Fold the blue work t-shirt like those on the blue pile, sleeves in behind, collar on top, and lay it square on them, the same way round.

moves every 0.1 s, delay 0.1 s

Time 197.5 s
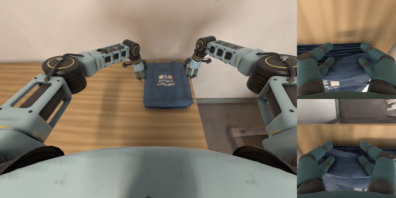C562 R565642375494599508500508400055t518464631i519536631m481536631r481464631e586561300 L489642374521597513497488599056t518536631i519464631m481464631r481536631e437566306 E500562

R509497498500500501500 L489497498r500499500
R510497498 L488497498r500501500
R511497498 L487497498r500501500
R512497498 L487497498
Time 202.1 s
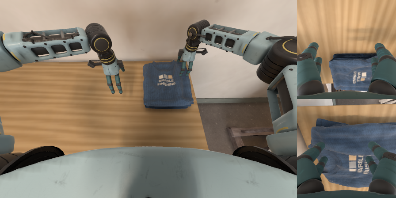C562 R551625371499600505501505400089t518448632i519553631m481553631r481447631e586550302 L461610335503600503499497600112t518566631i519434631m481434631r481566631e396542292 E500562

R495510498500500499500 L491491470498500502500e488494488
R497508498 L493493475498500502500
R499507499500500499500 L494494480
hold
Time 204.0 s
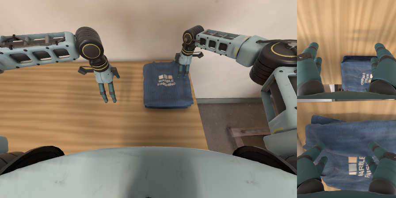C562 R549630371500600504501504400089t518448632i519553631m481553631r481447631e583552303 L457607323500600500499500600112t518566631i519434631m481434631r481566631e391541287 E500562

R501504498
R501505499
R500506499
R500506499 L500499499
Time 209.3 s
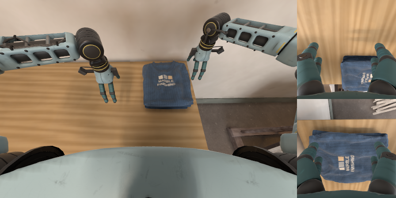C562 R563613357500600502501502400112t518434631i519566631m481566631r481434631e601543293 L457607323500600500499500600112t518566631i519434631m481434631r481566631e391541287 E500562

R539488456
R540490455
R539492455
R538494456
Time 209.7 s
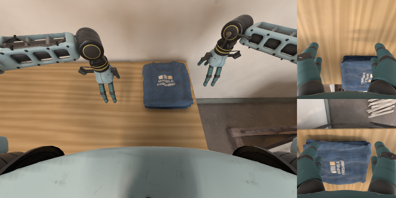C562 R575609345500600501501501400112t518434631i519566631m481566631r481434631e612542281 L457607323500600500499500600112t518566631i519434631m481434631r481566631e391541287 E500562

R535495458
R532496462
R526497468499500500500
R521498474
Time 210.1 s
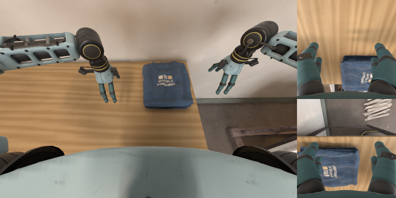C562 R585608333500600501501501400112t518434631i519566631m481566631r481434631e621544267 L457607324500600500499500600112t518566631i519434631m481434631r481566631e391541287 E500562

R513499482
hold
R503499495
hold
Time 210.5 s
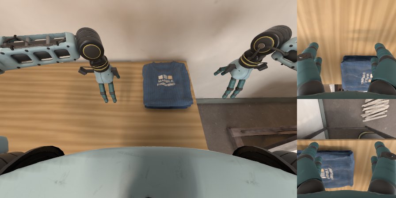C562 R589607327500600501501501400112t518434631i519566631m481566631r481434631e624546259 L457607324500600500499500600112t518566631i519434631m481434631r481566631e391541287 E500562

hold
hold
hold
hold
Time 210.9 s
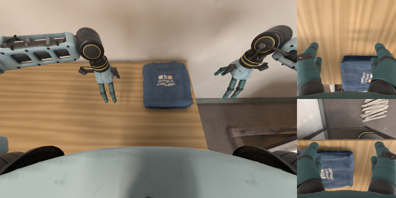C562 R590607327500600500501500400112t518434631i519566631m481566631r481434631e624546259 L457607324500600500499500600112t518566631i519434631m481434631r481566631e391541287 E500562

hold
hold
hold
hold
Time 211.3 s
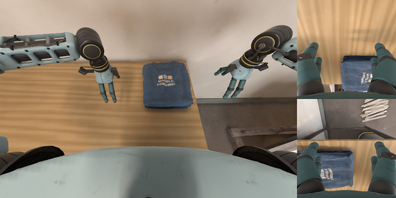C562 R590607327500600500501500400112t518434631i519566631m481566631r481434631e624546259 L457607324500600500499500600112t518566631i519434631m481434631r481566631e391541287 E500562

done
